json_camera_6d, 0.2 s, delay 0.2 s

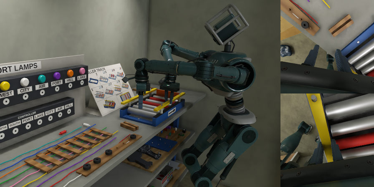R 175 49 1512, -4 96 27, -86 -17 48, 21. L 2 58 1266, -4 96 27, 2 -27 96, 44. Base. Camera 1365, 4 -96 -27
{"right": {"position": [0.175, 0.049, 1.512], "rotation": [-0.507, 0.219, -0.834, -0.861, -0.168, 0.479], "gripper": 0.021}, "left": {"position": [0.002, 0.058, 1.266], "rotation": [-0.999, -0.039, 0.007, 0.017, -0.269, 0.963], "gripper": 0.044}, "base": [0.000, 0.000, 0.000]}

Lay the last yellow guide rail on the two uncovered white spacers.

{"right": {"position": [0.174, 0.054, 1.514], "rotation": [-0.506, 0.219, -0.834, -0.862, -0.168, 0.479], "gripper": 0.009}, "left": {"position": [-0.014, 0.085, 1.223], "rotation": [-0.999, -0.039, 0.007, 0.017, -0.269, 0.963], "gripper": 0.044}, "base": [0.000, 0.000, 0.000]}
